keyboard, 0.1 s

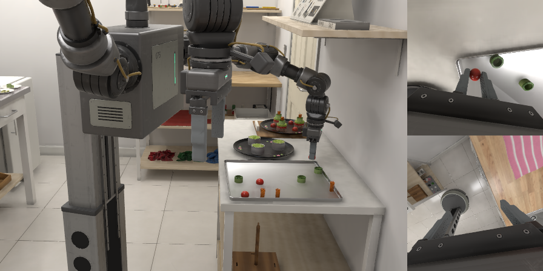R 12 219 657, 0 100 0, -25 0 -97, 110. L 441 586 1596, 0 100 0, -34 0 -94, 25. Base. Camera 1521, 0 30 95, 100 -2 0

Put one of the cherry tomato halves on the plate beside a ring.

L> a6 r4 w13 e2 x4
